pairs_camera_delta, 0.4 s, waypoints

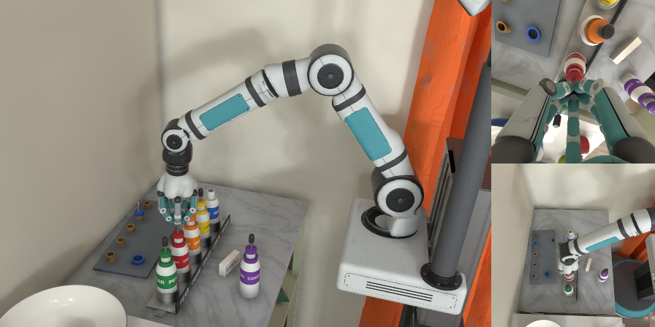R -187 149 1385, -7 87 48, 69 39 -61, 10, tips 0 -12 146, 13 -3 147, 7 11 147, -7 11 146, -11 -3 147. Base. Camera 995, 4 -88 -46

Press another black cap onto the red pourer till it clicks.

position x=+1 y=+14 z=+7 rotation rx=-0.3 ry=+0.1 rz=-0.3 grip=-10 thumb thumb_x=+0 thumb_y=+10 thumb_z=-6 index index_x=-17 index_y=+3 index_z=-10 middle middle_x=-12 middle_y=-15 middle_z=-12 ring ring_x=+7 ring_y=-9 ring_z=-6 little little_x=+19 little_y=+7 little_z=-13 | base forward=+0 left=+0 turn_left=+0.0
